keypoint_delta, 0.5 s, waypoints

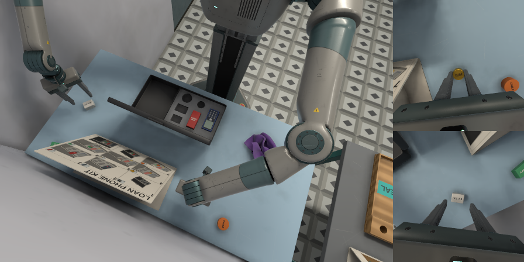R -510 828 431, 0 100 0, -87 0 -49, 72. L 14 882 11, 0 100 0, 92 0 -40, 33. Base. Camera 903, 3 95 31, 100 -3 0

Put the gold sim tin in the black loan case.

R500500500500500500501500499 L530434520470500513531499486 B500500500
